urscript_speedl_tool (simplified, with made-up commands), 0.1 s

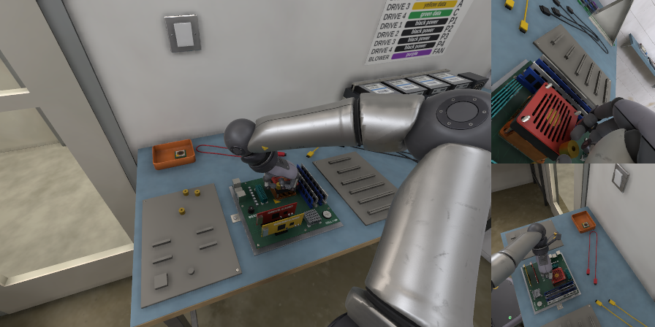R 87 418 371, 0 100 0, 99 0 15, 11, tips 14 23 90, 15 56 92, 5 37 62, -8 34 55. Base. Head -30 42. Camera 476, 0 67 74, 100 0 0

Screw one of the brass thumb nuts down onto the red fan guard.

speedl(in_tool([0.003, 0.000, 0.003, 0.01, -0.01, -2.07]), a=5)
rq_move(220)
set_thumb([0.000, 0.000, 0.000])
set_index([0.000, 0.000, 0.000])
set_middle([0.000, 0.000, 0.000])
set_ring([0.000, 0.000, 0.000])
set_base([0.000, 0.000, 0.00])
set_head([0.00, 0.00])
